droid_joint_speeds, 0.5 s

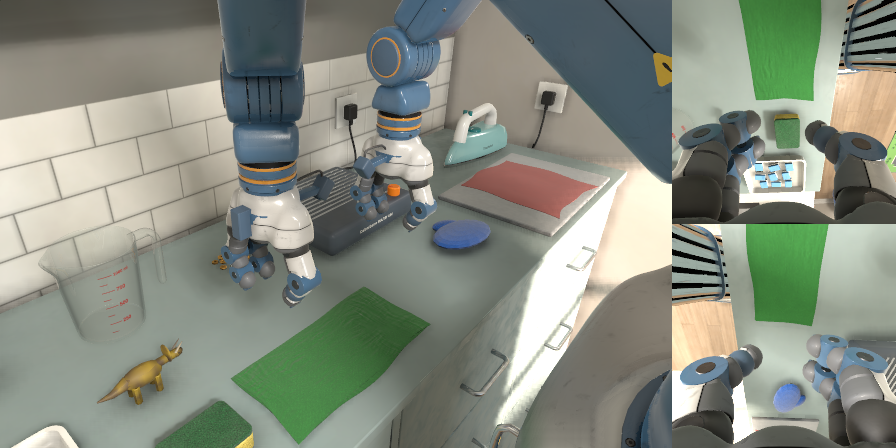R joints -40 49 -40 107 16 37 -3, 464 -102 192, 0 0 -100, 100 0 0, 40, tips 0 -32 116, 15 30 117, -15 30 118. L joints -1 39 7 108 -39 42 38, 463 131 191, 0 1 -100, -100 0 0, 40, tips 0 32 116, 15 -31 117, -15 -30 117. Torso joints 362. Camera 107 423 508, 59 -66 -48, -74 -67 1

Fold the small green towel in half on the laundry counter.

done
